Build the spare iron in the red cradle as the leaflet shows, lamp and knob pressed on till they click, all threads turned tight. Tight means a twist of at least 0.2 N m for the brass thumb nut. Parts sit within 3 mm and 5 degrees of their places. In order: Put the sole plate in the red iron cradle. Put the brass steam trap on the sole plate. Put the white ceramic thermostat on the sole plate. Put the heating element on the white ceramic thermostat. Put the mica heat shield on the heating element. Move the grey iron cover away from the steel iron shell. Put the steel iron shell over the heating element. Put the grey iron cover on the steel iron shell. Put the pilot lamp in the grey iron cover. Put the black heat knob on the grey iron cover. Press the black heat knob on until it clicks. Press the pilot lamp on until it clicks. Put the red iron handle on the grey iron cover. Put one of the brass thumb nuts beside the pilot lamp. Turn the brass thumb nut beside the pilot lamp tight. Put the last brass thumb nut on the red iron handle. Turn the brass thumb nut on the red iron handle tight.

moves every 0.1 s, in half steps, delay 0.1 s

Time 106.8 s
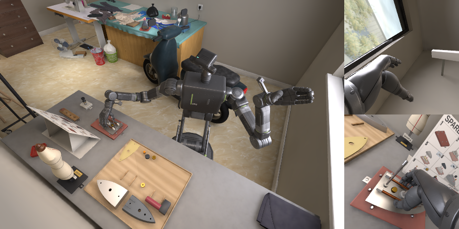C548 R387759457508600495450499414052t515513624i521579626m504579625r488579622l473588609e450746520 L617607373452456424421559516096t515512623i521394624m504394625r487393622l472396602e643718396

hold
hold
R502498499
hold
hold
Rt501518498i499490499r501498500
R502498499
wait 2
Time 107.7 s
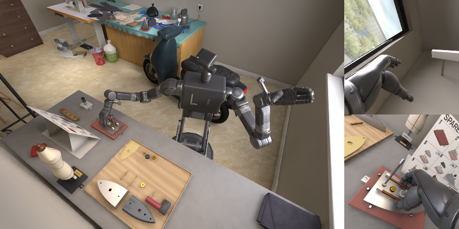C548 R386759458508600494449499414052t515513624i521579626m504580625r488579622l473588609e450746520 L617607372452456424421559516096t515512623i521394624m504394625r487393622l472396602e643718396

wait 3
R502500499
R501504498
R501508498500498500500
R502510499
R502510499
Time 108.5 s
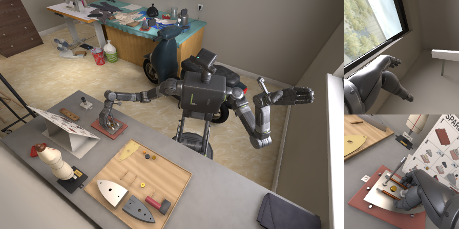C548 R386760458508600495450499413052t515513624i521579626m504580625r488579622l473588609e450746520 L617607373452456424421559516096t515512623i521394624m504394625r487393622l472396602e643718396

R502508499
R502506499
hold
hold
hold
Rt500509499i500495499m500498500r500499500
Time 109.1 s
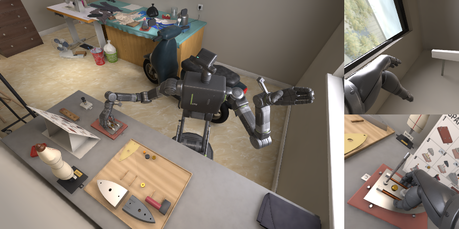C548 R387762458508600494450499413052t515513624i521579626m504579625r488579622l473588609e451747520 L617607373452456424421559516096t515512623i521394624m504394625r487393622l472396602e643718396

Rt500501500i500500501m500500501r500500501l500501500
Rt500499500i500501500m500501500r500501500
Rt500499500i500502500m500502500r500502500l500502499
Rt500498500i500502500m500503500r500503499l500502499
Rt500497500i500503500m500504500r500504500l500503499
